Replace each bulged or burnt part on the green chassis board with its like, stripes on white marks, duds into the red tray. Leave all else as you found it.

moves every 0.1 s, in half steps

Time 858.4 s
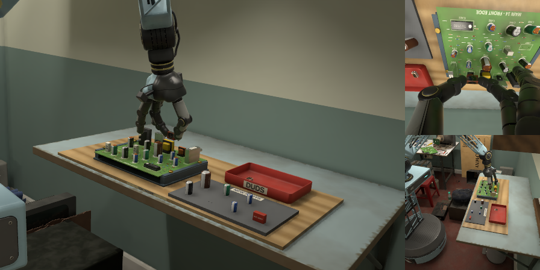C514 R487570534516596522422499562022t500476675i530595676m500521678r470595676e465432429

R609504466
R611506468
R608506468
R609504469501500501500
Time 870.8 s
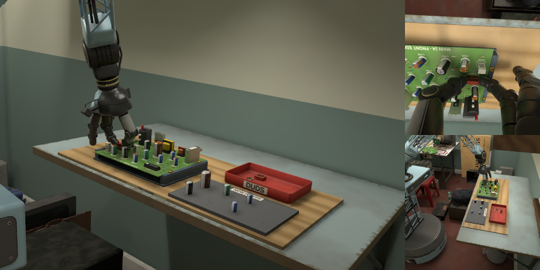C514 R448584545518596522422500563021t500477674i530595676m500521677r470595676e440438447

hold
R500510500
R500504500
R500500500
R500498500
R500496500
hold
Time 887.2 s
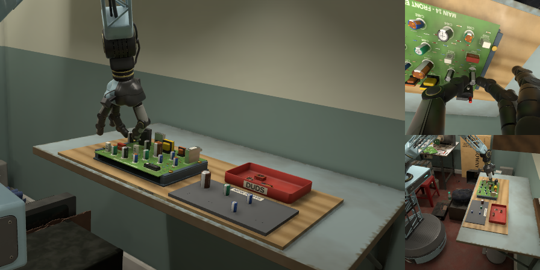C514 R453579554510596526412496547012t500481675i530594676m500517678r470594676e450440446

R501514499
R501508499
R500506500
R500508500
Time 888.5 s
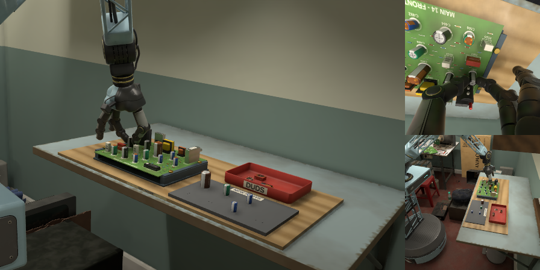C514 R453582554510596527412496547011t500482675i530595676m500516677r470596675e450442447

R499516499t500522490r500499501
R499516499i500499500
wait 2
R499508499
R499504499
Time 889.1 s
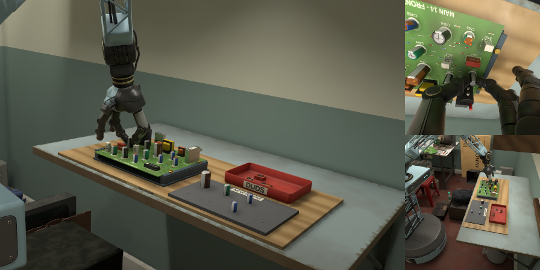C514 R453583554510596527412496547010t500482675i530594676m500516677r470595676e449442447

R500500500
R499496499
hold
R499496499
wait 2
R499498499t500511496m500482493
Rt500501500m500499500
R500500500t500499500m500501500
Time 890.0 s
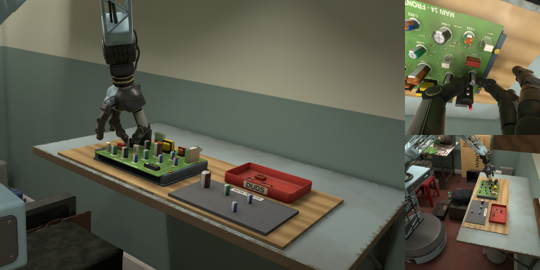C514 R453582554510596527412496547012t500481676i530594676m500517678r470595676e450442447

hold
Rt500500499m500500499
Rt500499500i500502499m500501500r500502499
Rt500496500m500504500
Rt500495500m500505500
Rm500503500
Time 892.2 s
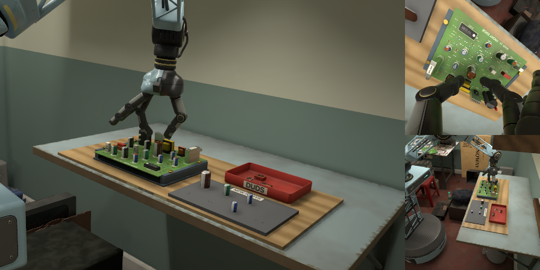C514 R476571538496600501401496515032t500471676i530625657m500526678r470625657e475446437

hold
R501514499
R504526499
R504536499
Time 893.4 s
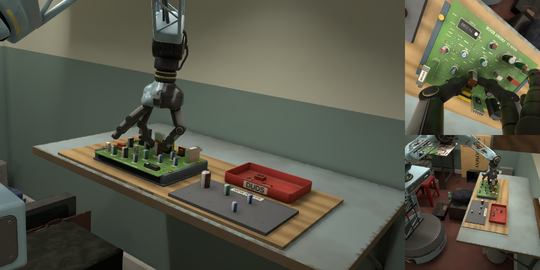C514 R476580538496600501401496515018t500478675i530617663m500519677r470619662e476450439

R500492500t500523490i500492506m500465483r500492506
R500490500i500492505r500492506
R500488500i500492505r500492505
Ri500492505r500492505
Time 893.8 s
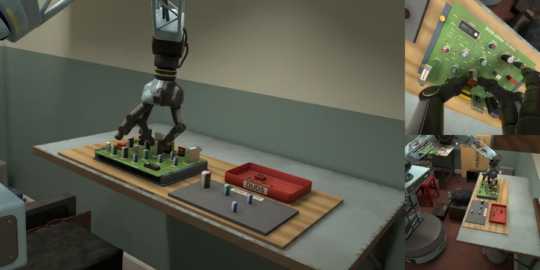C514 R476578538496600501401496515018t500478674i530608669m500519677r470608670e476449439

Ri500492504
Ri500492504r500494504
Ri500493504r500494503
hold
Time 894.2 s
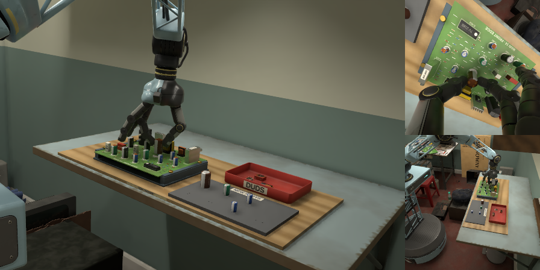C514 R476578538496600501401496515018t500478674i530599674m500519677r470601674e476449439

R501492499t500519493i500495503m500471487
R501480499t500516494m500475489r500497501
R510464496t500514495m500477491r500496502
R526450492t500513495m500480492r500496502
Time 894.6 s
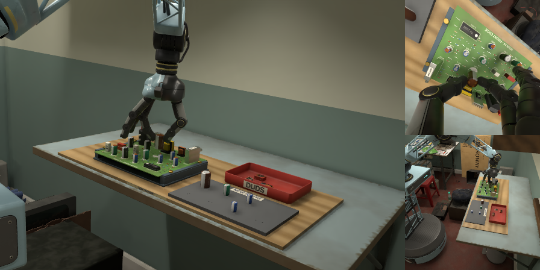C514 R478573538496600501401496515018t500478675i530595676m500520677r470597675e476447437

R554450484t500512496m500481493r500497501
R582458476t500511496m500482493
R604474472m500483494
R611490468e549512467
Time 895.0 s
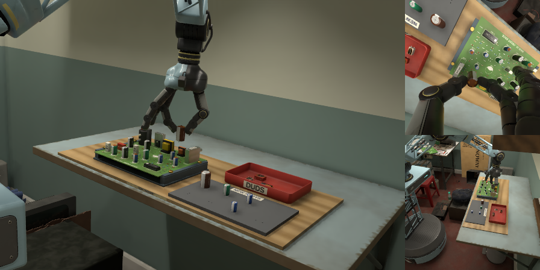C514 R495565533496600501401496515019t500478675i530595676m500520677r470594676e481445431

R612502467t500510497m500484494e550520471
R614506465499500499500e547522474
R612508467
R612510467
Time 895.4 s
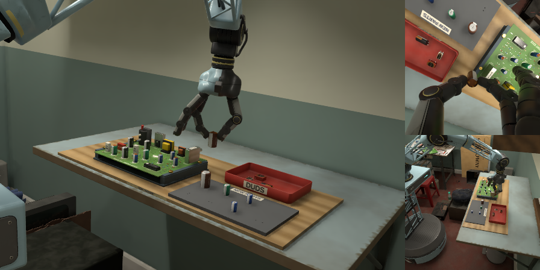C514 R517567527496600500401496515019t500477675i530595676m500520677r470594676e491449426

R612510467
R612510467
R611510468501500499500
R611516468
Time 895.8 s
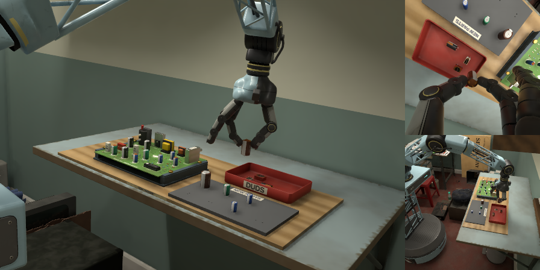C514 R540569520496600500401496515019t500477675i530595676m500520677r470594676e499456422

R601520469
R584526475
R558528483
R536530491
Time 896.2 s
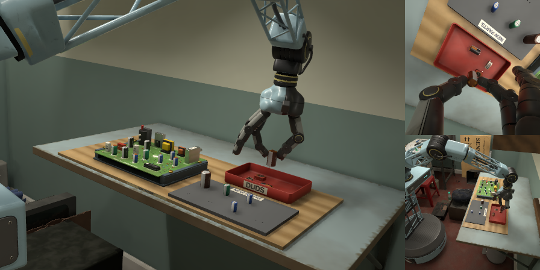C514 R556574516496600501401496515019t500477675i530595676m500520677r470594676e506464420

R517522495
R507510499
R501500499
hold
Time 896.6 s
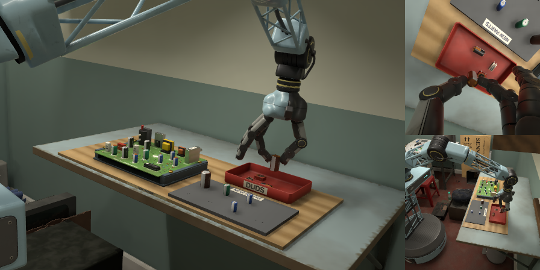C514 R557576515496600501401496515019t500477675i530595676m500520677r470594676e507466421

hold
R499510499
R500520497
R500530497
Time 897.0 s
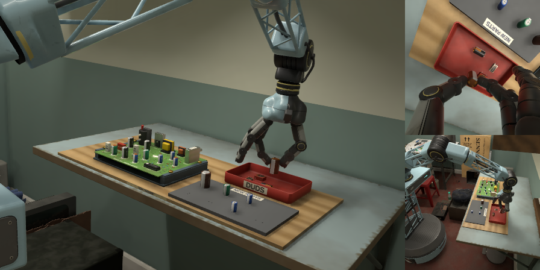C514 R557579515497600501401497515019t500477675i530595676m500520677r470594676e508466421

R500530500t500507497m500488496
R499526501t500503499m500496499
R499518501t500499500m500501500
hold
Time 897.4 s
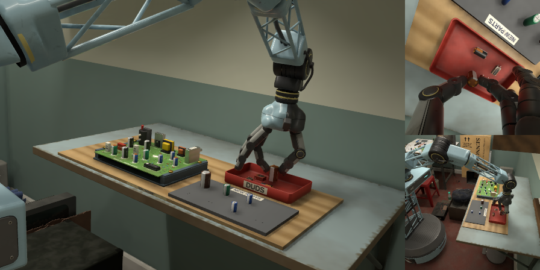C514 R557584515497600501401496515022t500476675i530595676m500522678r470594676e508469422

R499502499t500499500
Rt500499500m500500499
Rt500497500m500502500
Rt500496500m500504500
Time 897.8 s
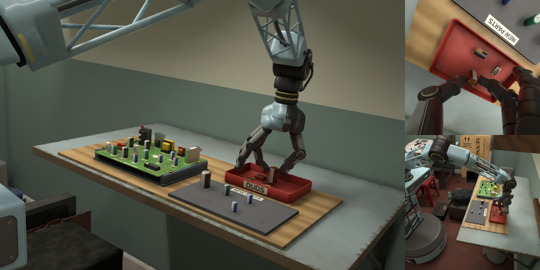C514 R557584515497600501401497515025t500474675i530595676m500523677r470594676e509469421

Ri500502499r500502499
Ri500515492r500515492
Ri500517491r500517491
R496496499i500516490m500501500r500516490
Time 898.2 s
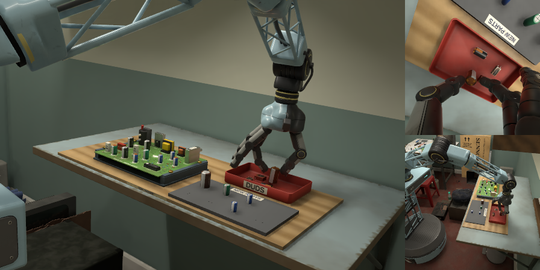C514 R557584515497600501401496515031t500472675i530609669m500526678r470609669e509469421

R486492494t500499500i500515489r500515490
R470486490i500513490r500512491
R454484484r500509493
R437484478
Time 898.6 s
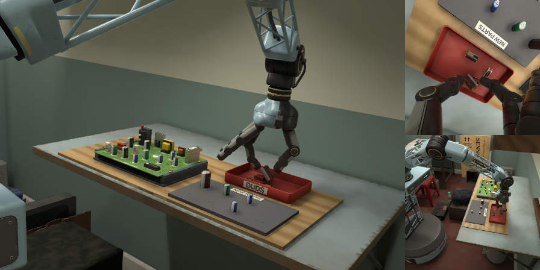C514 R550581513497600501401497515032t500471675i530623658m500526678r470622660e507463419

R418484470i500502498r500504496
R407484467r500502498
R403484466r500502498
R403486466r500504497
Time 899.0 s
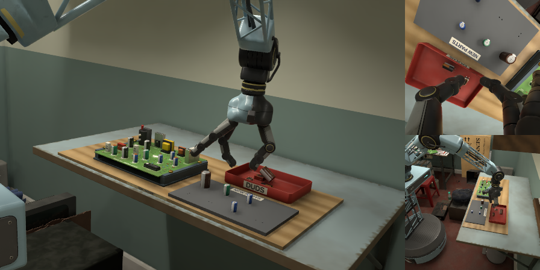C514 R532578506497600501401497515032t500471675i530624657m500526678r470622659e500450414

R404486464
R410490467r500502498
R424494473e476466484
R442498481
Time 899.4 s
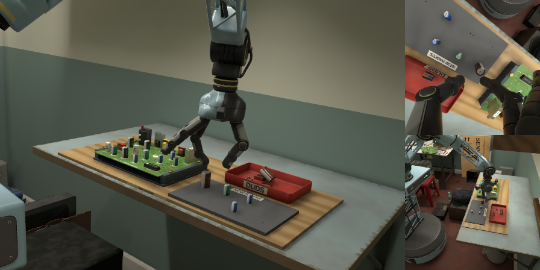C514 R515577500497600501401497515032t500471675i530625657m500527678r470625656e493439410

R461502485
R475504491
hold
hold
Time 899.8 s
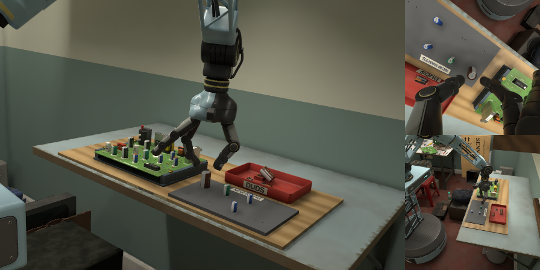C514 R511577498497600501401497515032t500471675i530625657m500527678r470625656e491437410

hold
hold
R501510499
R500522497499500501500
R500530497
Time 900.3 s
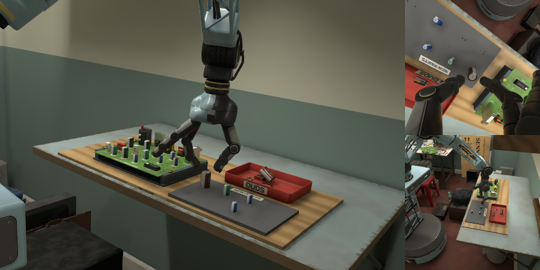C514 R511579498496600500401496515032t500471675i530625657m500527678r470625656e492438410

R500530500t500501500m500499500
R500522500t500504500m500496500
R500516500t500508500m500492500
Rt500510500m500491500
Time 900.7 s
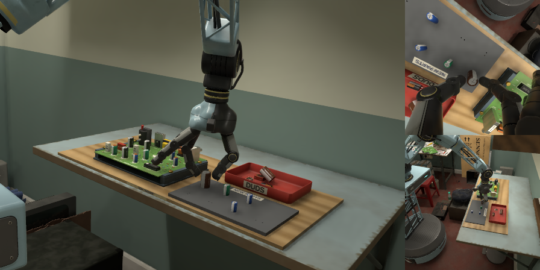C514 R511584498496600500401496515025t500474675i530625657m500523678r470625656e493441412

Rt500502500i500499501m500496499r500498502
Rt500505498i500494505m500491496r500494505
Rt500509496i500493506m500484493r500493506
Ri500492506r500493506
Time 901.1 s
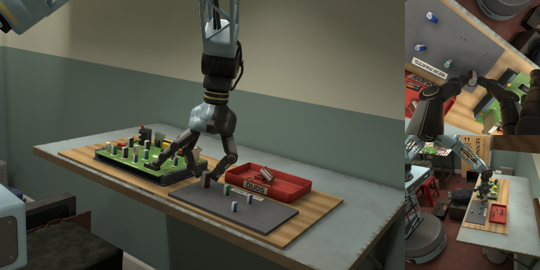C514 R511585498496600500401496515020t500477675i530620661m500520677r470620661e493441412

Rt500511496i500492506m500484494r500492506
Ri500492506r500492506
R500496500i500492505r500492506
R500488500i500492505r500492505
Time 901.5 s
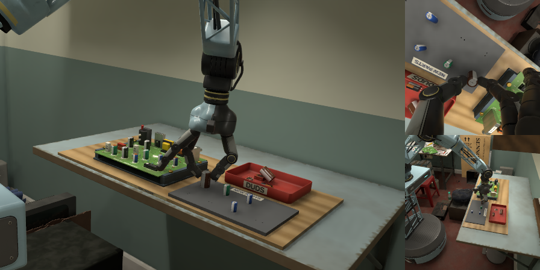C514 R511585498496600500401496515019t500477675i530611668m500520677r470612668e493441412

R496474504i500492505r500493504
R488462514i500492505
R474456531i500492504r500494503
R458458552i500493503r500494503
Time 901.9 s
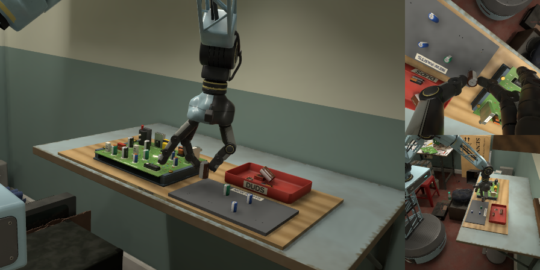C514 R508578500496600500401496515019t500477675i530601674m500520677r470604672e491438412

R445464567i500494502r500494503
R438470574i500496502r500495502
R435474577501498499500
R434476578r500497501
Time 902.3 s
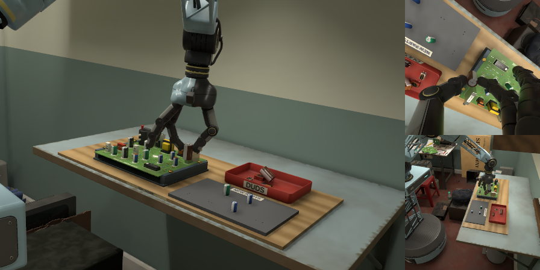C514 R496571515496600500401496515019t500477675i530595676m500520677r470596675e484438419

R434478578
R435482580
R438484574
R447488563499500499500
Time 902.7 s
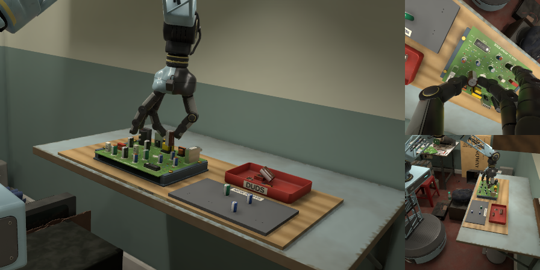C514 R483567530496600500401496514019t500477675i530594676m500520677r470595676e478441430

R460494547
R473500535
R484502518
R493502507
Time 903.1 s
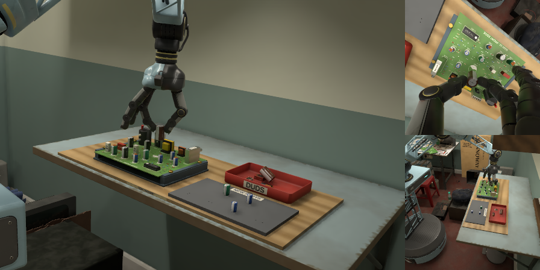C514 R476567538497600499401497514019t500477675i530594676m500520677r470595676e474444436

R499500501
hold
hold
R500508500
R500520500503498500500
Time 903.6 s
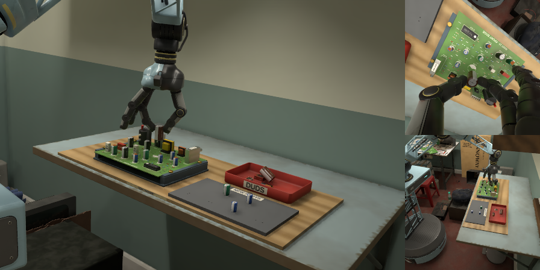C514 R476567538497600500401497514019t500477675i530594676m500520677r470595676e474445436

R500532500
R500536500
R500534500
R499530499
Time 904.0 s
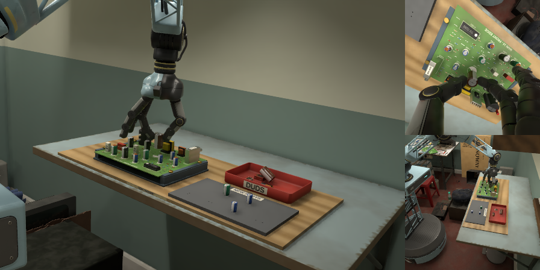C514 R476574538497600501401497513019t500477675i530594676m500520677r470595676e475447438

R499520499
R500514500
R500510500
R501508499
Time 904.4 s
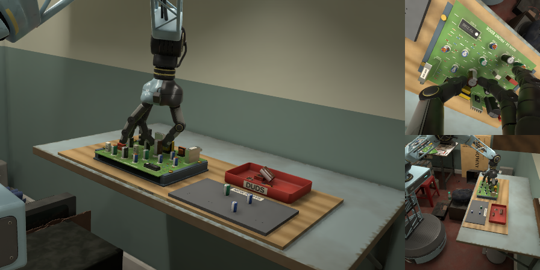C514 R476578538497600501401497513019t500477675i530594676m500520677r470595676e476449439

R499506499
R500506500
hold
hold
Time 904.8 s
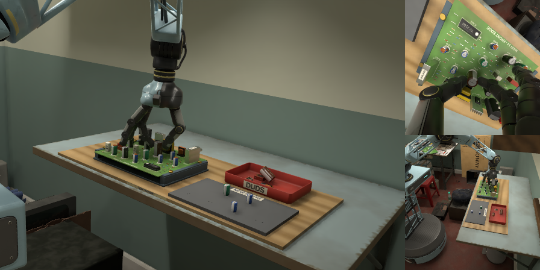C514 R476579538497600501401497513019t500477675i530594676m500520677r470595676e476449439

hold
R500504500t500513495i500502499m500481493r500501500
R500510500t500520492m500470487r500502499
R500516500t500522491m500468485r500501500
